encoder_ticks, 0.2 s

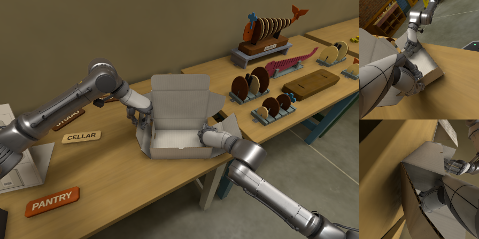R joints 10 34 -41 113 6 -26 -49, 621 -123 52, 93 -1 -38, 2 100 2, 0, tips 18 43 122, 20 56 123, 7 48 68, -11 46 61. L joints 46 45 -39 111 82 -83 -28, 580 146 128, 0 13 -99, 0 99 13, 3, tips 17 -40 134, 25 -59 135, 7 -59 135, -12 -59 132. Torso joints 777. Base. Head 0 47. Camera 133 0 635, 68 0 -73, -1 -100 0
2167,2431,1580,3337,2121,1756,1496,0,18,43,122,20,56,123,7,48,68,-11,46,61,2569,2559,1608,3313,2978,1101,1725,3,17,-40,134,25,-59,135,7,-59,135,-12,-59,132,777,0,0,2048,2044,2581

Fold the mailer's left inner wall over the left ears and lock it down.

2154,2419,1585,3321,2101,1781,1482,0,22,70,107,26,32,105,7,48,68,-11,46,61,2491,2600,1687,3291,3063,1161,1615,18,15,-31,134,25,-68,135,7,-69,135,-12,-69,132,776,0,0,2048,2046,2582
